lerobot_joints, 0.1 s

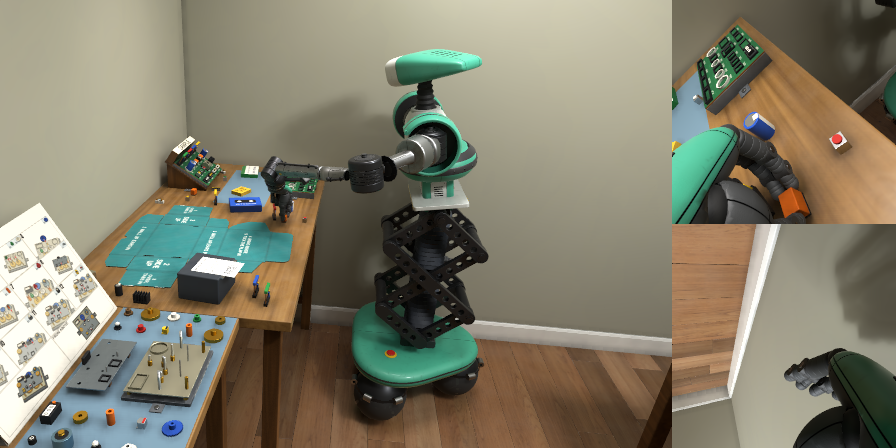R joints -22 8 0 50 0 -80 40, -200 -287 452, -95 32 -1, -20 -63 -75, 96, tips 15 -12 123, 21 106 124, 4 106 125, -13 107 122, -28 104 102. L joints 90 53 -93 86 121 -66 -75, 512 181 829, 0 1 -100, 13 99 1, 18, tips 15 -32 124, 23 -65 125, 7 -64 125, -10 -40 61, -21 -39 56. Torso joints 207. Base. Camera 303 1826 1546, 2 -91 -41, -100 -5 7
{"right_j1.pos": -22.5, "right_j2.pos": 8.1, "right_j3.pos": -0.3, "right_j4.pos": 50.0, "right_j5.pos": -0.1, "right_j6.pos": -79.9, "right_j7.pos": 40.4, "right_grip.pos": 100, "right_thumb_x.pos": 15.0, "right_thumb_y.pos": -12.1, "right_thumb_z.pos": 123.0, "right_index_x.pos": 21.1, "right_index_y.pos": 105.7, "right_index_z.pos": 124.2, "right_middle_x.pos": 4.0, "right_middle_y.pos": 106.4, "right_middle_z.pos": 125.3, "right_ring_x.pos": -12.5, "right_ring_y.pos": 106.8, "right_ring_z.pos": 121.6, "right_little_x.pos": -28.1, "right_little_y.pos": 104.4, "right_little_z.pos": 102.2, "left_j1.pos": 90.4, "left_j2.pos": 52.8, "left_j3.pos": -92.8, "left_j4.pos": 86.0, "left_j5.pos": 120.8, "left_j6.pos": -65.8, "left_j7.pos": -74.8, "left_grip.pos": 18, "left_thumb_x.pos": 15.5, "left_thumb_y.pos": -31.8, "left_thumb_z.pos": 124.3, "left_index_x.pos": 23.2, "left_index_y.pos": -64.7, "left_index_z.pos": 125.3, "left_middle_x.pos": 6.5, "left_middle_y.pos": -64.1, "left_middle_z.pos": 125.4, "left_ring_x.pos": -9.8, "left_ring_y.pos": -40.0, "left_ring_z.pos": 61.3, "left_little_x.pos": -20.8, "left_little_y.pos": -39.0, "left_little_z.pos": 55.9, "t1.pos": 207.2, "forward.pos": 0.0, "left.pos": 0.0, "turn_left.pos": 0.0}

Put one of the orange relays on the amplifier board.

{"right_j1.pos": -22.5, "right_j2.pos": 8.1, "right_j3.pos": -0.3, "right_j4.pos": 50.0, "right_j5.pos": -0.1, "right_j6.pos": -79.9, "right_j7.pos": 40.4, "right_grip.pos": 100, "right_thumb_x.pos": 14.9, "right_thumb_y.pos": -12.0, "right_thumb_z.pos": 123.1, "right_index_x.pos": 21.1, "right_index_y.pos": 105.6, "right_index_z.pos": 124.2, "right_middle_x.pos": 3.9, "right_middle_y.pos": 106.3, "right_middle_z.pos": 125.3, "right_ring_x.pos": -12.6, "right_ring_y.pos": 106.7, "right_ring_z.pos": 121.6, "right_little_x.pos": -28.1, "right_little_y.pos": 104.4, "right_little_z.pos": 102.2, "left_j1.pos": 91.9, "left_j2.pos": 53.4, "left_j3.pos": -91.7, "left_j4.pos": 87.0, "left_j5.pos": 120.9, "left_j6.pos": -67.8, "left_j7.pos": -73.1, "left_grip.pos": 3, "left_thumb_x.pos": 16.2, "left_thumb_y.pos": -43.5, "left_thumb_z.pos": 120.8, "left_index_x.pos": 23.2, "left_index_y.pos": -58.7, "left_index_z.pos": 124.0, "left_middle_x.pos": 6.3, "left_middle_y.pos": -58.1, "left_middle_z.pos": 123.4, "left_ring_x.pos": -9.8, "left_ring_y.pos": -40.0, "left_ring_z.pos": 59.3, "left_little_x.pos": -19.9, "left_little_y.pos": -39.0, "left_little_z.pos": 54.5, "t1.pos": 207.3, "forward.pos": -0.2, "left.pos": 0.1, "turn_left.pos": 0.0}
